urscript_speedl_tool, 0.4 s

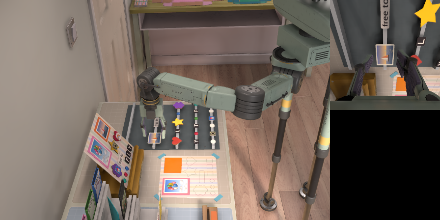R -98 986 1185, 0 100 0, 100 0 -6, 61. Base. Camera 1031, -3 60 80, 100 6 0

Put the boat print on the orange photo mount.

speedl(in_tool([0.002, -0.001, 0.035, 0.00, -0.21, 0.00]), a=5)
rq_move(125)
set_base([0.000, 0.000, 0.000])
